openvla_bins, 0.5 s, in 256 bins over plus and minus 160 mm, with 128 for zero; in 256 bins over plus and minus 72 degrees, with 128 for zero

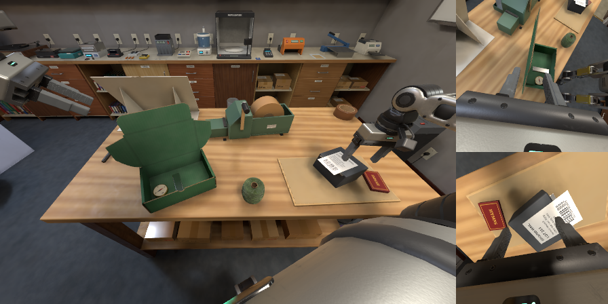R 443 19 509, -1 70 71, -100 -6 4, 84. L -342 -113 361, 63 30 72, 41 66 -63, 44. Base. Head -24 46. Camera 511, 0 -70 -72

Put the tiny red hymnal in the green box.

216 143 150 128 135 135 195 128 128 128 128 128 128 102 128 128 128 128 128
